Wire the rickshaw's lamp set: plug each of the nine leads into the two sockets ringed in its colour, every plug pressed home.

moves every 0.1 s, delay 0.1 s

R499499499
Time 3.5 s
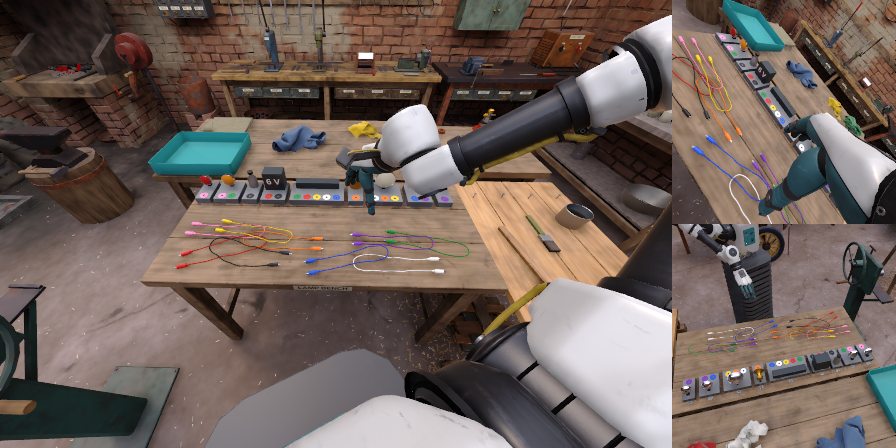C548 R515590356500600500460500592096t515488623i521606624m504606625r487607622l472604602e585499297

Rm500498500
Ri498500500m500481499r500489501l500498501
Ri496500500m500456485r500458494l502476507
Ri495500500m502444462r502436467l506446496
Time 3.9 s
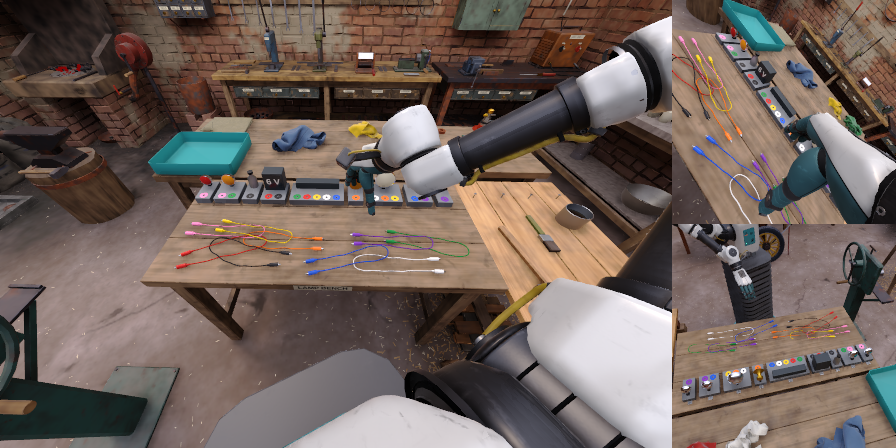C548 R515590356500600500460500592096t515488623i520606624m504595625r487600622l472603603e585499297

Rm502458456r503448447l507438468
Ri498500500m502481468r502475456l504462454
Rr501496479l502488462
Rm500499494r500500495l500500484
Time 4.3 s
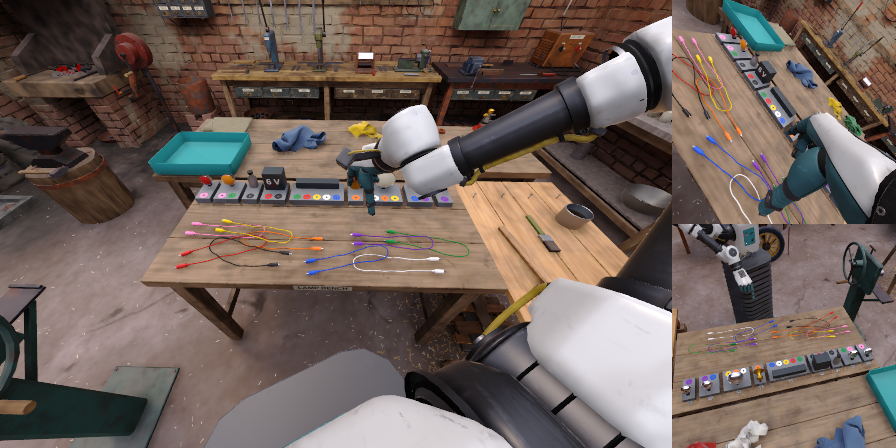C548 R515590356500600500460500592071t515488623i516605624m506543579r490539571l478539565e585499297

Rt500501500i500499500m500500495r500501495l501500494
R498497499t500511501i499489501
R498496499t500514501i500488501
R499496499t500514499i500485495
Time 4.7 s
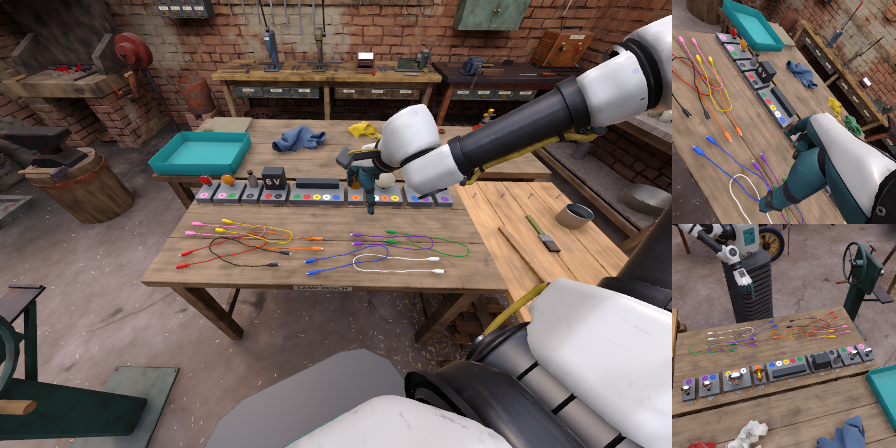C548 R515589356500600500460500592062t515494624i515598625m506543574r490540567l479539560e585499296

Rt500511493i500487488
Rt500513485i500486483
Rt501511485i501491488
Rt500505491i501497494
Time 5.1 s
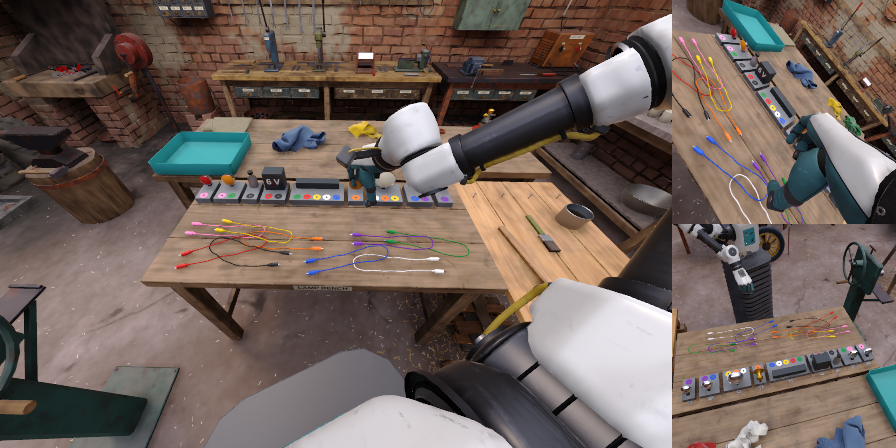C548 R515589356500600500460500592032t516514612i516578609m506543574r490540567l479539559e585499296

Ri500501500
R498498499t499502498i500499500
R497497499t500503498
Ri500498499
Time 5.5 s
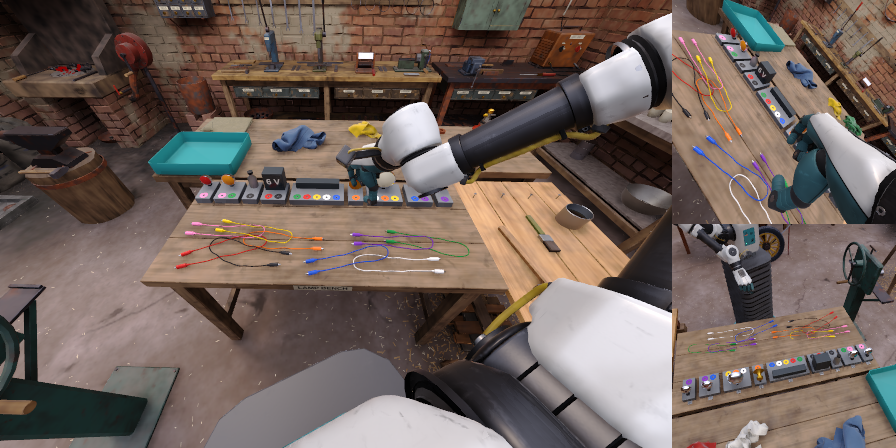C548 R515589355500600500460500592029t515517607i516577608m506543574r490540567l479539559e584498296

R498498499
hold
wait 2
R499498500
R500496503501501501500
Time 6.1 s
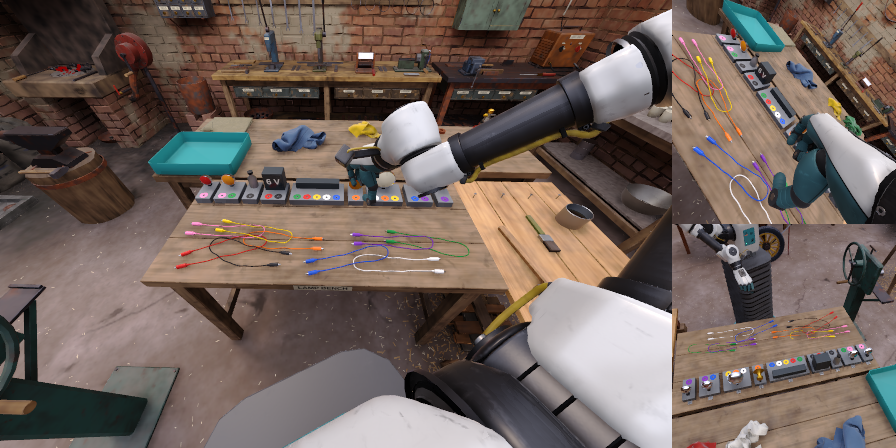C548 R515588356500600500460500592027t516518607i516576608m506543574r490540567l479539559e584498296

R502494506502501502500
R504493508503501502500
R505492510503502502500
R507490512504503503500
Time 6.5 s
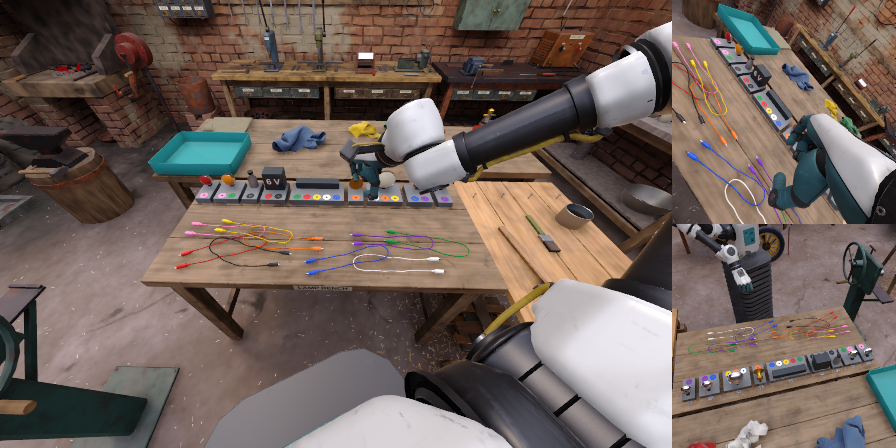C548 R516587359497600503461496592027t516518607i516576608m506543574r490540567l479539559e587500295

R508489514505503504500
R511489516505503505500
R513489517505504505500
R515489518505505505500
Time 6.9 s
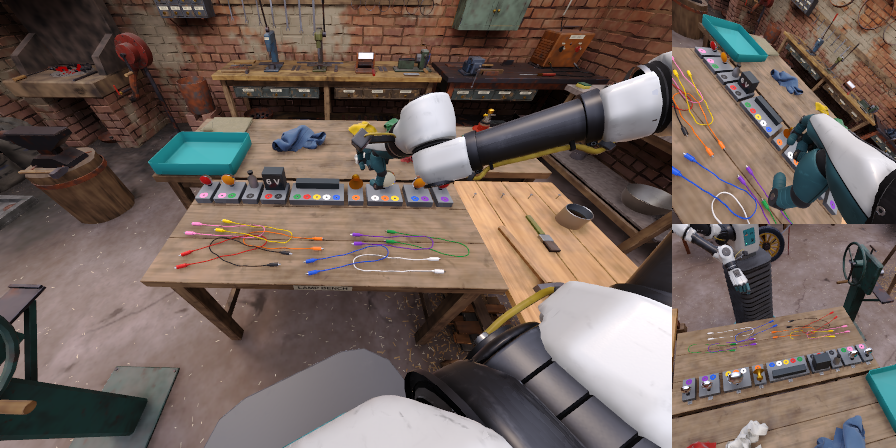C548 R521582366491599510467487594027t516518607i516576608m506543574r490540567l479539559e597510294

R516489519505505505500
R518490520505506506500
R520492520505506506500
R522494520505507506500
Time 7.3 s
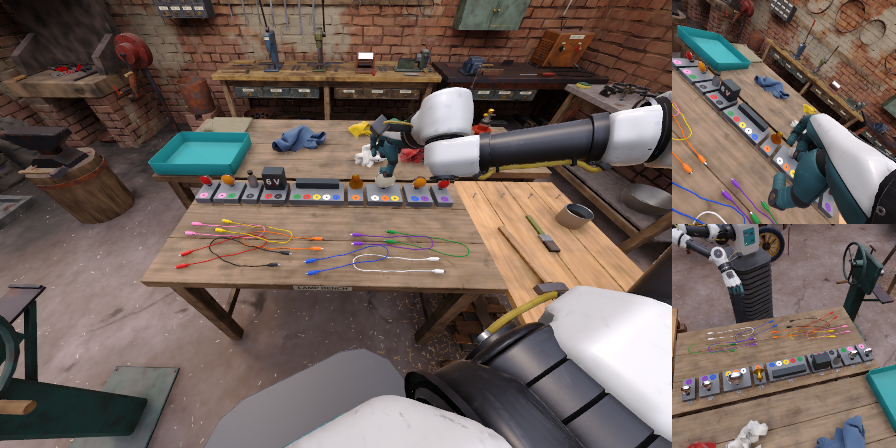C548 R529579375483597518476478595027t516518607i516576608m506543574r490540567l479539559e605523293

R523497519505507506500
R524500519504508507500
R523503517503508507500
R522507517502508506500
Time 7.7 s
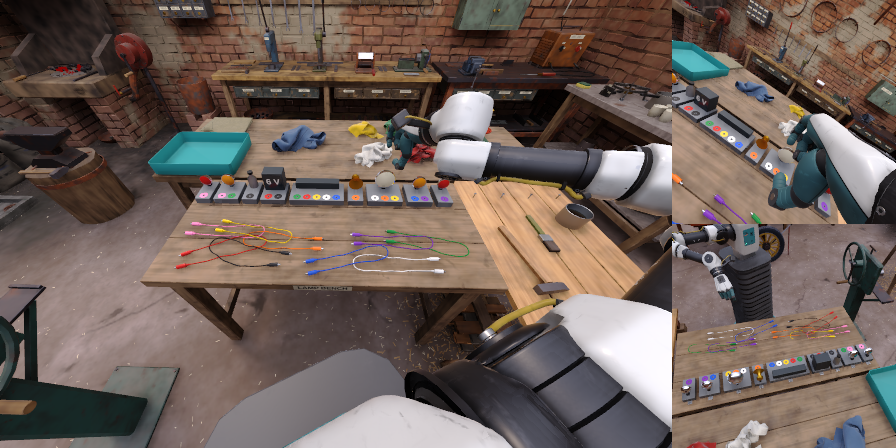C548 R538579383476594525489472595027t516518607i516576608m506543574r490540567l479539559e612543291

R520512516501508506500
R517515514500507506500
R514518512499506507500e495559500
R512521512498506507500e489560501
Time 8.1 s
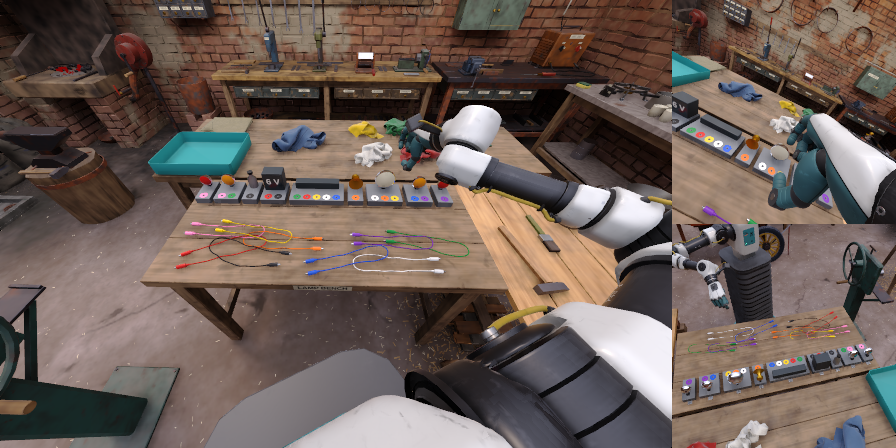C548 R546585389470591528501471596027t516518607i516576608m506543574r490540567l479539559e611564290

R507525510497506507500
R503528508496505506500
R499527507496504506500
R494528506496504506500
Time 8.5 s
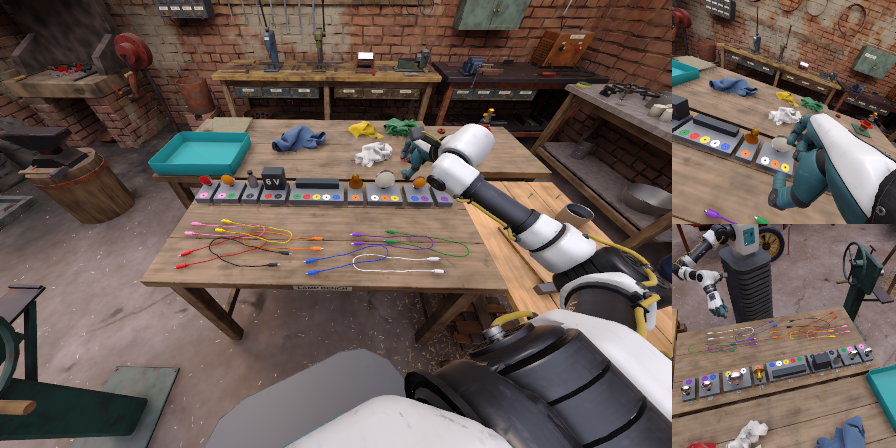C548 R548595392464590525509476597027t516518607i516576608m506543574r490540567l479539559e606580291

R490529504495503506500
R487528503495502505500
R485526501495501504500
R482524500495500504500
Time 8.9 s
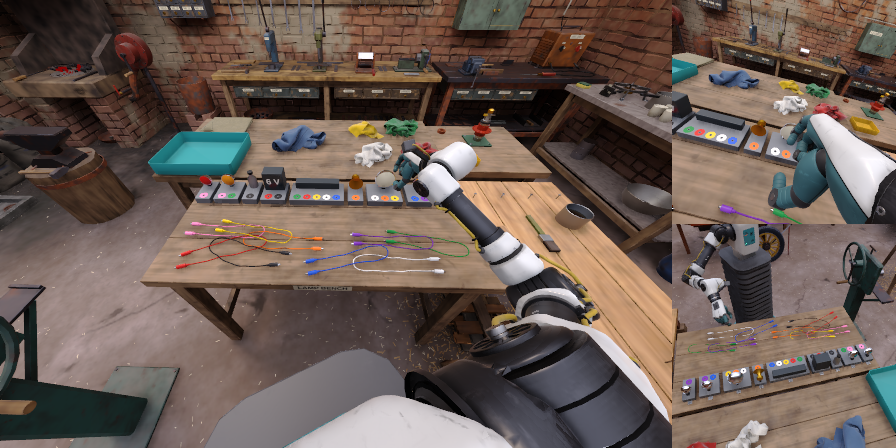C548 R544608394457588520515485598027t516518607i516576608m506543574r490540567l479539559e593600292

R480523499494499505500
R479520499495499504500
R479518498495499504500
R480515498496499503500
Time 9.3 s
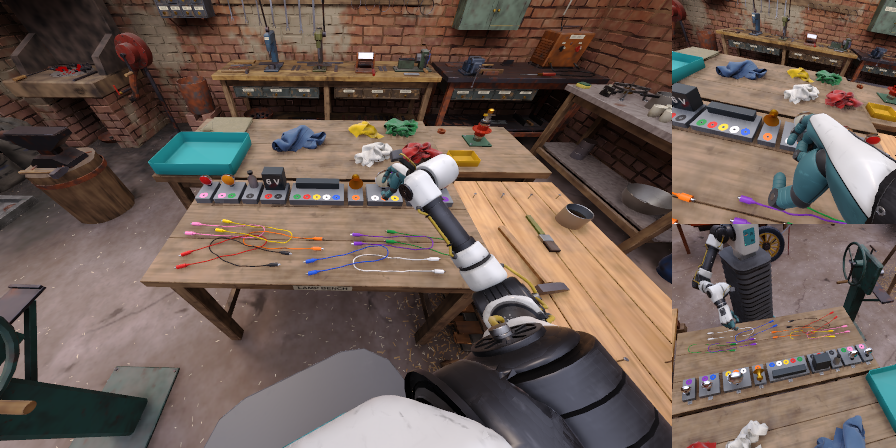C548 R535618394451586512514494599027t516518607i516576608m506543574r490540567l479539559e581610293

R482513497496499503500
R484509497497498502500
R486507497498498502500
R489505498499499501500
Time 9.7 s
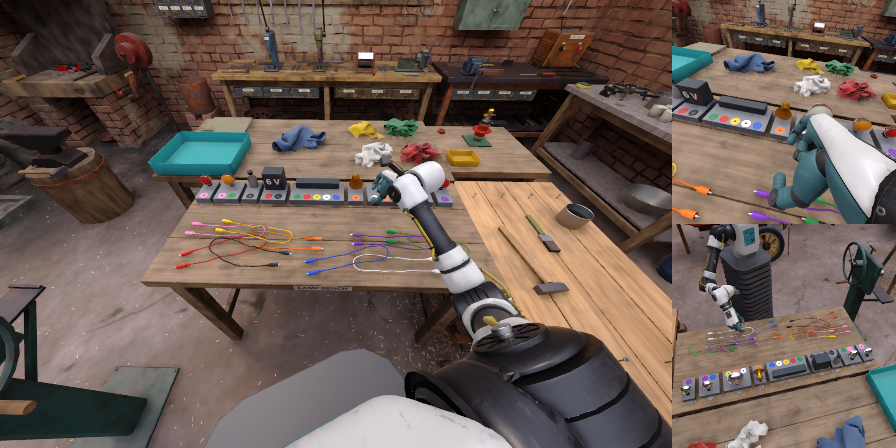C548 R529622393448585507512499599027t516518607i516576608m506543574r490540567l479539559e576613293

R493503498499500501500
R496500499
hold
R499498499
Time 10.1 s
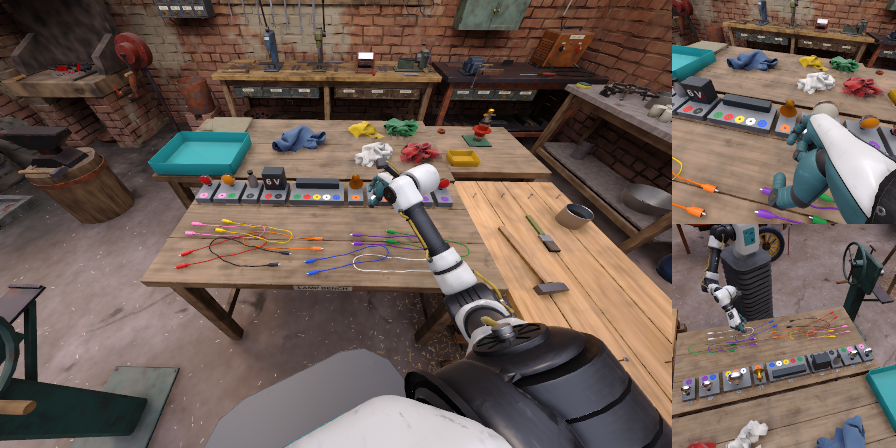C548 R527624393447585506512500599027t516518607i516576608m506543574r490540567l479539559e572615294

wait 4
R500498498
hold
hold
hold
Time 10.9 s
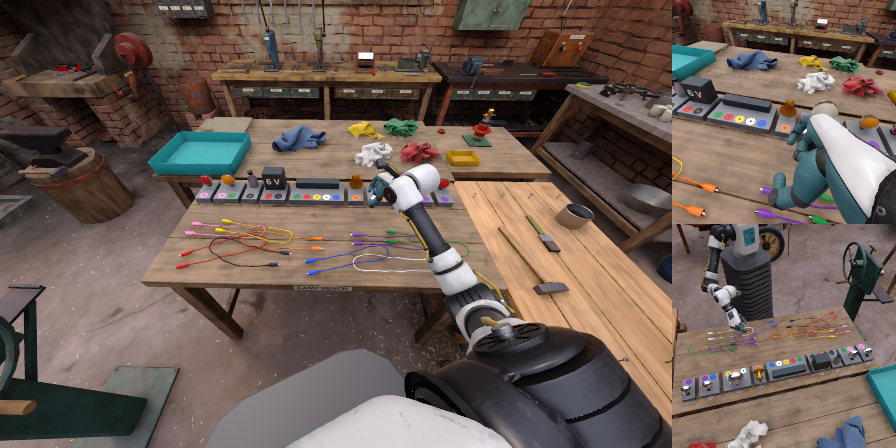C548 R527624392447585506512500599027t516518607i516576608m506543574r490540567l479539559e572615293

R499500499
R499505499e502506501
R499514499e503515501
R499523499e504522501
R500527499e504524500
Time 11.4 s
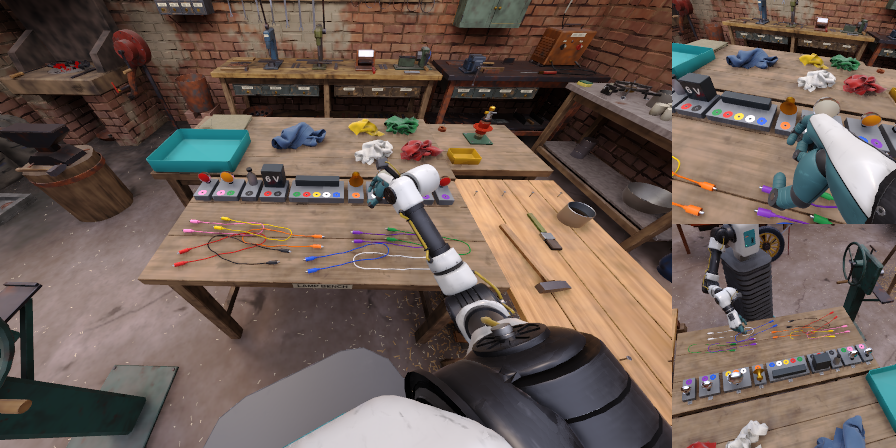C549 R527625391447585506512500599027t516518607i516576608m506543574r490540567l479539559e573615292

R500525499e504523500
R499521499e504521501
R499518499e504519502
R499517499e505518502
